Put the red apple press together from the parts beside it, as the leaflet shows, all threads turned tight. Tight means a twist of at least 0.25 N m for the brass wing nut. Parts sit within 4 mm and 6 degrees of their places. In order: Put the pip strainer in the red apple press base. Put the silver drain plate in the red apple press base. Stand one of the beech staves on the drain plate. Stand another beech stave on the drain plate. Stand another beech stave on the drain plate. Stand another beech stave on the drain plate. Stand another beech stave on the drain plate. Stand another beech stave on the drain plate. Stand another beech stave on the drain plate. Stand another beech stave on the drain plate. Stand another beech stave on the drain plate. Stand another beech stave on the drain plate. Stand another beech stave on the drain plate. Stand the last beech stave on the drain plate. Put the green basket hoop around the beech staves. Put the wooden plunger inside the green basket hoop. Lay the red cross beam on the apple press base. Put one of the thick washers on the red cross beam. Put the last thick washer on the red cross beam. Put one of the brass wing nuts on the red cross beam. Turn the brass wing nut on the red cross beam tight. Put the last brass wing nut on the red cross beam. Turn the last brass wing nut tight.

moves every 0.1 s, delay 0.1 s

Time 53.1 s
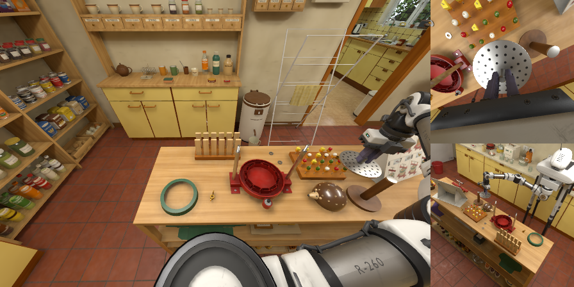C544 R640609337500600500596500473015e589561260 E500544

R451513476500497501500
R447514474500497501500
R446514474500497501500
R446514475500497501500
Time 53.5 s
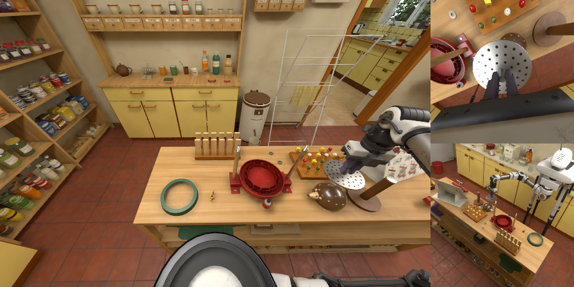C544 R618615327500600500597500477015e589560239 E500544

R445514477500497501500
R444515480499497501500
R443516488499496501500
R443516497500496501500
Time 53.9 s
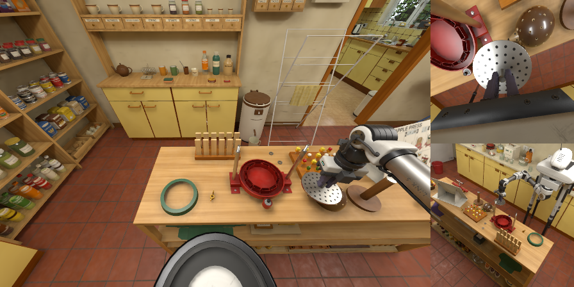C544 R595621318500600500598500482015e587561227 E500544

R445516510500497500500
R450515524500497500500
R459513538500497501500
R468511546500497501500
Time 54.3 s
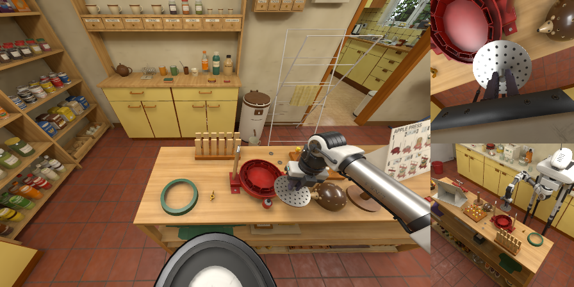C544 R572628325500600500599500487015e589562239 E500544

R474512548500498500500e503509557
R478513546500498500500e500512553
R482517539
R486520530501499500500
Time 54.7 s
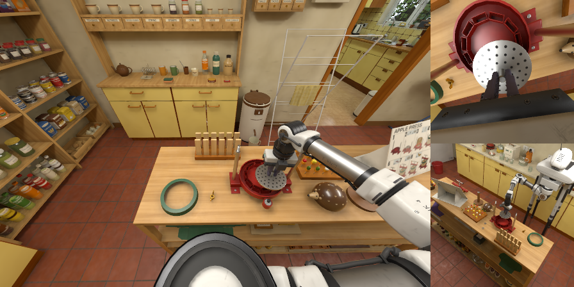C544 R561634345500600499600500490015e589566262 E500544

R492519516
R498514505
R501508500
R501504500
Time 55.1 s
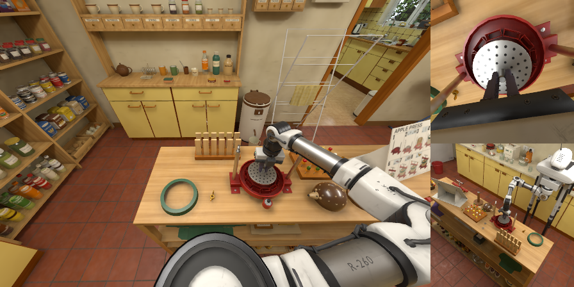C544 R558642351500600500600500491015e589570267 E500544

hold
hold
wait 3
R501503500
R503507500
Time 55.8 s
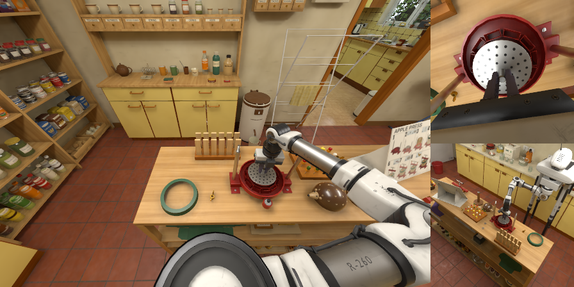C544 R558642351500600500600500491015e589570267 E500544

R503509500
R501507500
R500504500
R500502500
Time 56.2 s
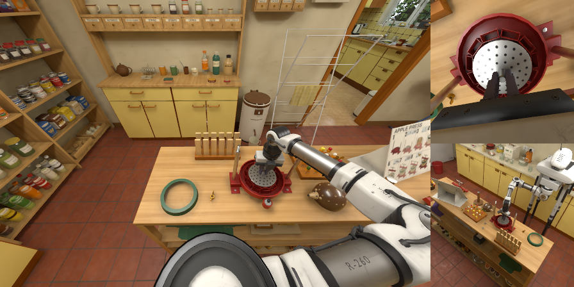C544 R559646351500600500600500491015e589572267 E500544

hold
hold
hold
R500505500
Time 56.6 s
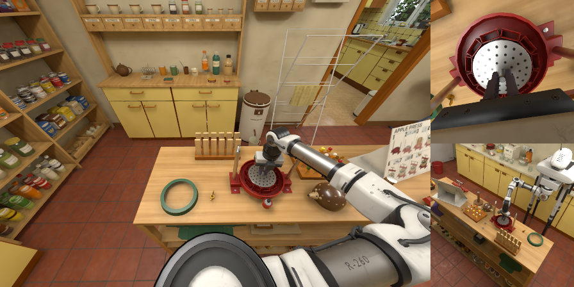C544 R559647351500600500600500491015e589572267 E500544

R500511500
R499512500
R499509500
R500506500
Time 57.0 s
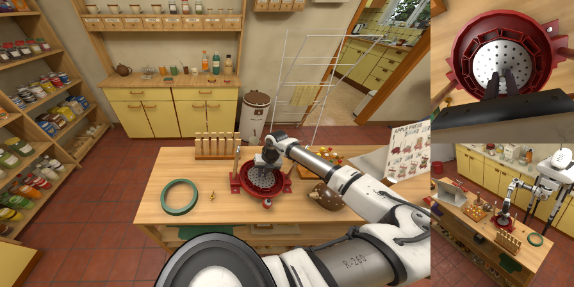C544 R559651351500600500600500491015e589574268 E500544

hold
R500501500
hold
hold
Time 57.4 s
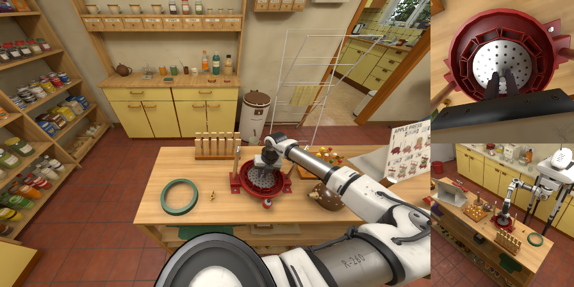C544 R559652351500600500600500491015e589575268 E500544

R500501500500500500517
hold
hold
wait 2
R500500500
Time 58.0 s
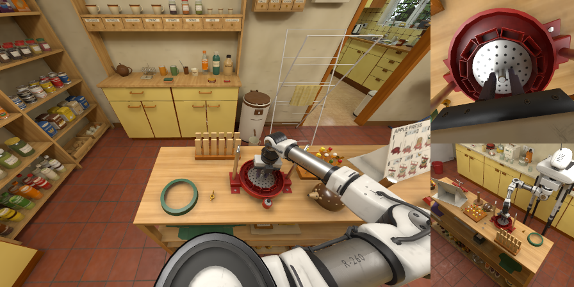C544 R559653351501600500600499491032e589575268 E500544

R500495500
R500488500
R500480500
R500473500
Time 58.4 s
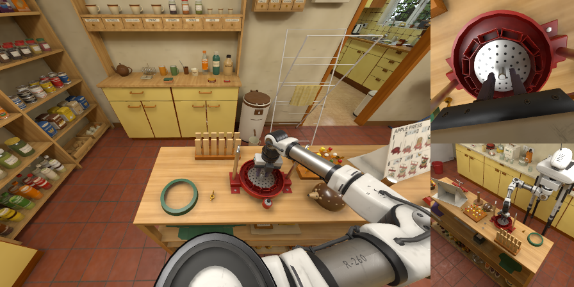C544 R559648351500600500600500491032e589572267 E500544

R494470510500499500500
R483469528500498500500
R475471541499497500503
R473473544500497500500
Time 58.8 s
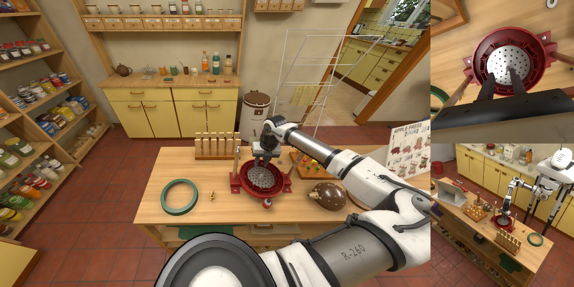C544 R553634361500600500600500493032e586566278 E500544

R473474543500497500500
R474475543500497500500
R474477544500497500500
R474481543500497500500
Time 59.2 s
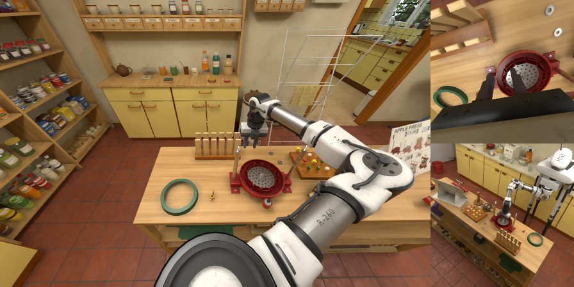C544 R541623380500600499600500498035e575562297 E500544

R477488538501498500500
R481496530501498500500
R488505519
R495511509
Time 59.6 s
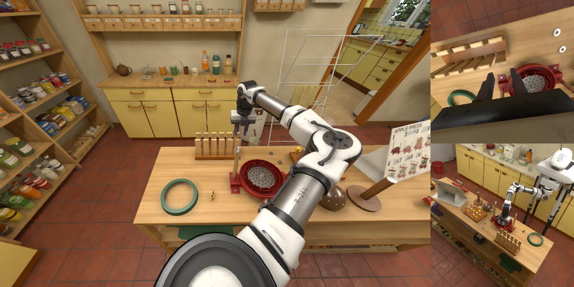C544 R533621394500600499600500501035e566563309 E500544

R499511503
R500507500
R500504499
hold
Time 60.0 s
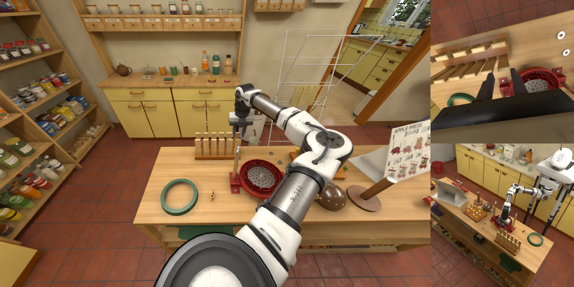C544 R533625394500600500600500501035e566564310 E500544

hold
hold
R502505500
R503512500500501500500
R502520500
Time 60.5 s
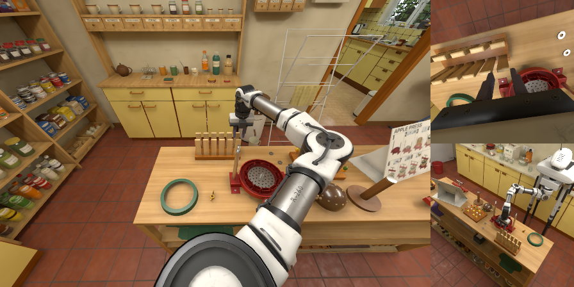C544 R534627394500600500600500500035e566566310 E500544

R501523500
R500519500
R500512500
R500507500
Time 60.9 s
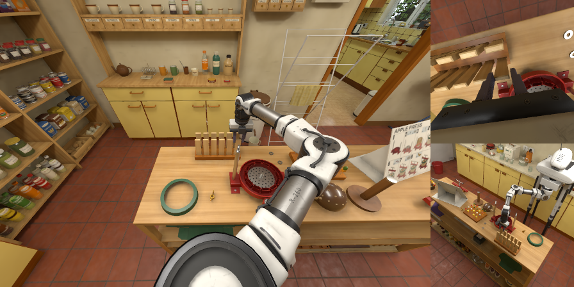C544 R534635394500600500600500500035e567569310 E500544

R500504500
hold
hold
R500500500500500500486
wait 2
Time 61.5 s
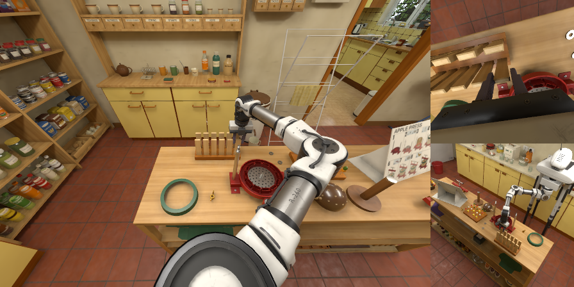C544 R534636394500600500600500500035e567570310 E500544

hold
hold
hold
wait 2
R500492500
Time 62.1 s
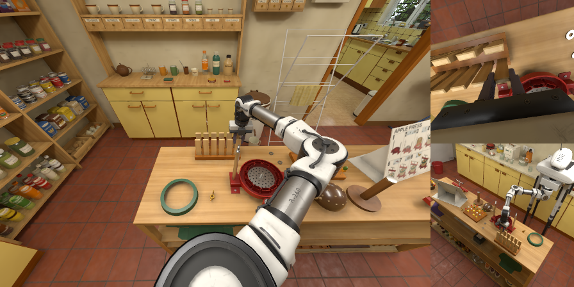C544 R534636394500600500600500500029e567570310 E500544

R500483500
R500476499
R500473498500502500500
R502474490500511500500
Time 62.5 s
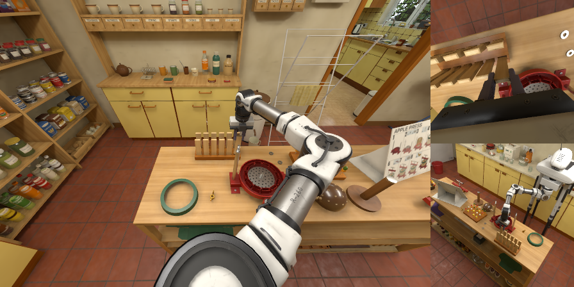C544 R534627394500600500600500499029e566565309 E500544

R504478480500521500500e512487483
R506481470499530500500e517487475
R506483464499537500500
R507485461499541500500
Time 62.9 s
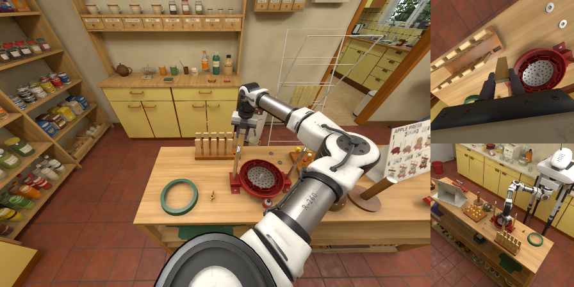C544 R536618382500600500591500457029e573559299 E500544

R507487460499542500500
R507489460499542500500
R506491460499541500500
R506494461499540501500e514496465
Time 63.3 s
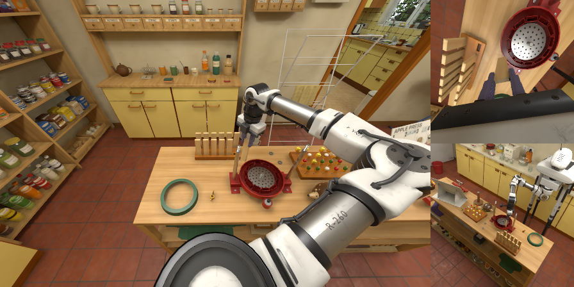C544 R539613365501600500548500412029e579550284 E500544

R506497464500538501500e514504468
R506503471500531500500e510502474
R504508479499522500500
R501512489499512500500
